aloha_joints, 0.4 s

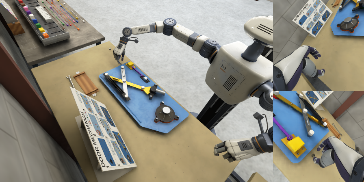R joints 97 77 -105 62 125 -59 -55, 550 -589 43, 0 0 -100, 87 50 0, 15, tips 15 26 124, 16 68 125, 7 43 75, -10 40 66, -22 39 59. L joints 59 87 -39 131 90 -71 21, 421 299 162, 0 -1 -100, -91 42 0, 47, tips 15 -16 124, 24 -78 125, 6 -78 125, -10 -41 66, -21 -39 60. Torso joints 616. Base. Camera 901 301 826, -32 -55 -77, -89 44 6
[1.037, 1.514, -0.686, 2.294, 1.566, -1.242, 0.367, 0.48, 0.015, -0.016, 0.124, 0.024, -0.078, 0.125, 0.006, -0.078, 0.125, -0.010, -0.041, 0.066, -0.021, -0.039, 0.060, 1.695, 1.341, -1.841, 1.085, 2.186, -1.033, -0.961, 0.15, 0.015, 0.026, 0.124, 0.016, 0.068, 0.125, 0.007, 0.043, 0.075, -0.010, 0.040, 0.066, -0.022, 0.039, 0.059, 0.616, 0.000, 0.000, 0.000]

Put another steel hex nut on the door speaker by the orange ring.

[1.037, 1.514, -0.686, 2.294, 1.566, -1.242, 0.366, 0.48, 0.015, -0.016, 0.124, 0.024, -0.078, 0.125, 0.006, -0.078, 0.125, -0.010, -0.041, 0.066, -0.021, -0.039, 0.060, 1.648, 1.341, -1.839, 1.088, 2.209, -0.986, -0.989, 0.15, 0.015, 0.026, 0.124, 0.016, 0.067, 0.126, 0.007, 0.043, 0.074, -0.010, 0.040, 0.066, -0.021, 0.039, 0.059, 0.616, 0.000, 0.000, 0.000]
